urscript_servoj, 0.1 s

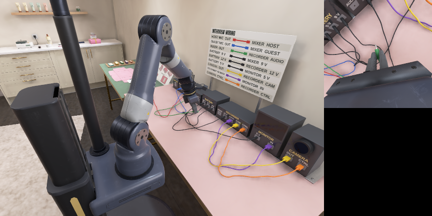R joints -27 32 97 -21 39 62, 495 168 927, 31 -10 -95, -33 -94 -1, 11. Torso joints 495. Base. Camera -44 -482 1429, 38 77 -51, 89 -45 -1
servoj([-0.4767, 0.5634, 1.6864, -0.3676, 0.6884, 1.0765])
rq_move(230)
set_torso([0.495])
set_base([0.000, 0.000, 0.0000])

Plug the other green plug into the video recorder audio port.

servoj([-0.3737, 0.6541, 1.6221, -0.3446, 0.5263, 0.7492])
rq_move(254)
